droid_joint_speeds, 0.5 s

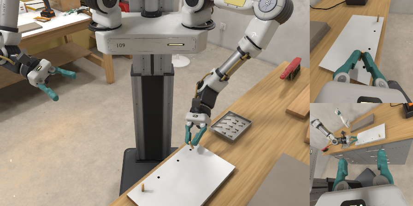R joints 47 42 6 113 -122 -76 -135, 398 -258 252, 31 87 -38, 85 -44 -31, 72. L joints 43 80 28 123 145 55 -62, 444 121 67, 80 -35 -49, -54 -78 -32, 5. Torso joints 866. Camera 1029 -1 652, -80 1 -59, 1 100 -1

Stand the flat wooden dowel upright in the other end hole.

[-0.01, 0.01, 0.00, -0.01, 0.00, 0.00, 0.01, 0.00, 1.13, 1.11, 0.17, -0.13, -0.67, -0.07, -0.21, 1.00, 0.000]
